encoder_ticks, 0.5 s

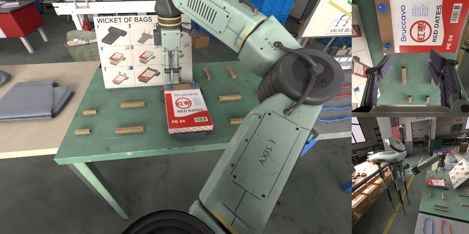R joints 53 113 -73 86 113 -107 -50, 732 -47 165, 1 0 -100, -100 0 -1, 75. Torso joints 567. Base. Camera 236 -9 449, 70 -8 -71, -11 -99 0
2651,3339,1221,3025,3332,831,1479,75,567,0,0,2048

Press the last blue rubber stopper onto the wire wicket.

2658,3341,1229,3032,3342,823,1485,80,567,0,0,2048
